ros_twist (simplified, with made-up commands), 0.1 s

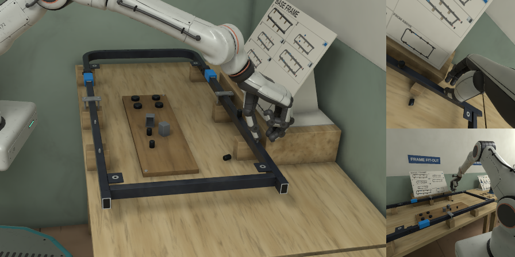R 853 -48 118, 4 0 -100, 97 25 3, 16, tips 22 49 176, 34 86 178, 9 86 178, -14 57 94, -31 55 84. Base. Camera 671 -1317 764, 0 89 -45, 100 3 6

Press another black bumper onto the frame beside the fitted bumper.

twist: {linear: {x: 0.003, y: -0.003, z: 0.007}, angular: {x: 0.00, y: 0.00, z: 0.00}}
gripper: {position: 0.023}
thumb: {thumb_x: 0.000, thumb_y: -0.011, thumb_z: 0.009}
index: {index_x: 0.000, index_y: 0.000, index_z: 0.000}
middle: {middle_x: 0.000, middle_y: 0.000, middle_z: 0.000}
ring: {ring_x: 0.000, ring_y: 0.000, ring_z: 0.000}
little: {little_x: 0.000, little_y: 0.000, little_z: 0.000}
cmd_vel: {linear: {x: 0.000, y: 0.000}, angular: {z: 0.00}}
